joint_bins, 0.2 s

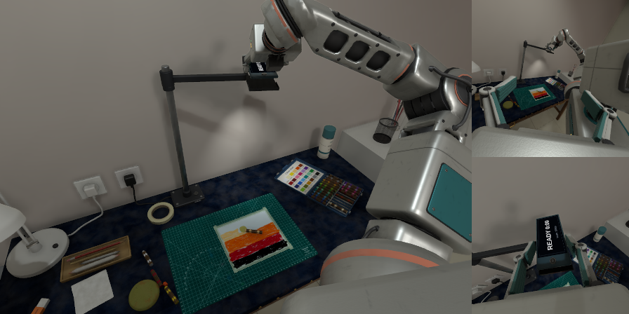R joints 32 122 15 106 -146 123 28, 448 -684 1280, 37 -72 -59, -89 -45 0, 72. L joints 97 49 -16 132 -80 73 4, 328 99 1317, 11 -98 -18, -99 -13 10, 144. Torso joints 183. Camera 252 -23 1512, 30 -72 -62, -92 -38 0

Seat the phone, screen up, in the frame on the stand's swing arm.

135 128 118 134 131 121 137 94 129 128 128 128 128 128 128 255 128
